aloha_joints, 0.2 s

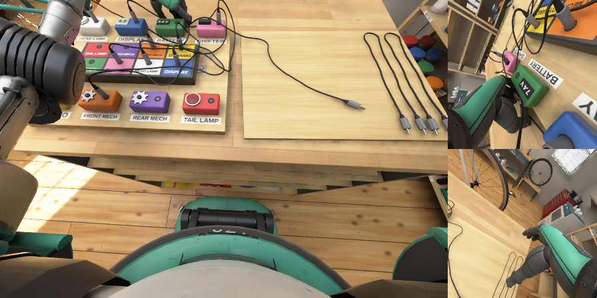R joints 119 55 -55 89 -105 103 -151, 572 -301 301, 0 0 -100, 100 0 0, 96, tips 15 -12 123, 21 106 124, 4 106 125, -13 107 122, -28 104 102. L joints 90 18 -34 36 77 -90 -100, 718 180 2, 30 -6 -95, 21 98 1, 13, tips 17 -27 106, 17 -67 108, 6 -44 74, -10 -40 66, -21 -39 60. Torso joints 127. Base. Head 3 53. Camera 190 3 311, 35 3 -94, 5 -100 -1
[1.562, 0.308, -0.593, 0.626, 1.348, -1.579, -1.742, 0.14, 0.017, -0.027, 0.106, 0.017, -0.067, 0.108, 0.006, -0.044, 0.074, -0.010, -0.040, 0.066, -0.021, -0.039, 0.060, 2.073, 0.952, -0.969, 1.561, -1.827, 1.802, -2.640, 1.00, 0.015, -0.012, 0.123, 0.021, 0.106, 0.124, 0.004, 0.106, 0.125, -0.013, 0.107, 0.122, -0.028, 0.104, 0.102, 0.127, 0.000, 0.000, 0.000, 0.051, 0.920]

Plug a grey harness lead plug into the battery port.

[1.577, 0.300, -0.596, 0.572, 1.343, -1.572, -1.781, 0.14, 0.017, -0.027, 0.106, 0.018, -0.067, 0.108, 0.006, -0.044, 0.074, -0.010, -0.040, 0.066, -0.021, -0.039, 0.060, 2.074, 0.951, -0.969, 1.561, -1.828, 1.803, -2.640, 1.00, 0.015, -0.012, 0.123, 0.021, 0.106, 0.124, 0.004, 0.106, 0.125, -0.013, 0.107, 0.122, -0.028, 0.104, 0.102, 0.127, 0.000, 0.000, 0.000, 0.051, 0.919]
